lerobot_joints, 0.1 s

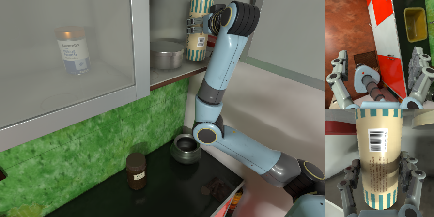R joints 108 12 82 -63 -105 -10, 385 -543 830, 28 -93 -25, 95 30 -1, 71. L joints 40 128 97 128 -87 -138, 310 504 638, 59 -1 -80, 48 -80 36, 104. Torso joints 482. Camera 462 150 952, 5 -82 -57, -100 -8 3
{"right_j1.pos": 108.2, "right_j2.pos": 12.4, "right_j3.pos": 82.0, "right_j4.pos": -63.2, "right_j5.pos": -105.2, "right_j6.pos": -10.2, "right_grip.pos": 68, "left_j1.pos": 39.6, "left_j2.pos": 128.0, "left_j3.pos": 96.9, "left_j4.pos": 128.4, "left_j5.pos": -87.4, "left_j6.pos": -137.6, "left_grip.pos": 100, "t1.pos": 482.0}

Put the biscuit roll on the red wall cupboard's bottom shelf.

{"right_j1.pos": 107.7, "right_j2.pos": 12.7, "right_j3.pos": 82.5, "right_j4.pos": -62.7, "right_j5.pos": -105.1, "right_j6.pos": -10.1, "right_grip.pos": 61, "left_j1.pos": 39.7, "left_j2.pos": 127.9, "left_j3.pos": 96.9, "left_j4.pos": 128.3, "left_j5.pos": -87.5, "left_j6.pos": -137.6, "left_grip.pos": 100, "t1.pos": 482.1}
